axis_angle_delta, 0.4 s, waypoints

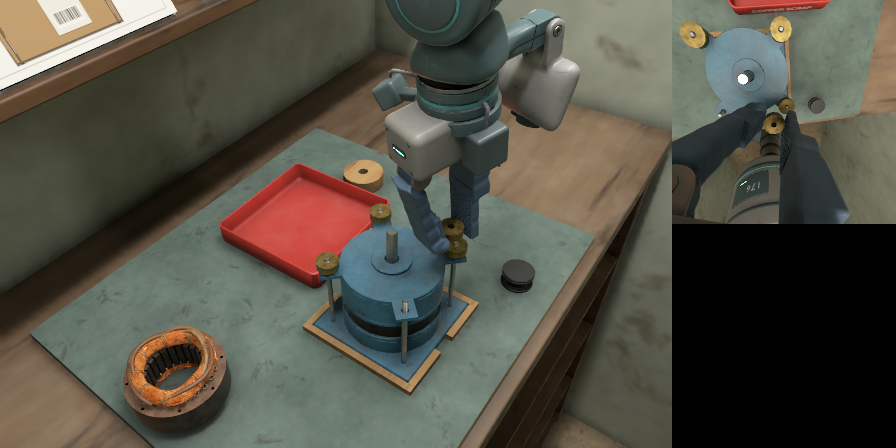R 435 -254 161, -9 -10 -99, -68 -72 13, 23. Camera 412 180 545, 25 -70 -66, -96 -28 -6

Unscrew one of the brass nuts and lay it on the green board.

position: -4.3 -8.8 -4.1; rotation: -0.01 0.01 -1.00 39.3; gripper: 0.0
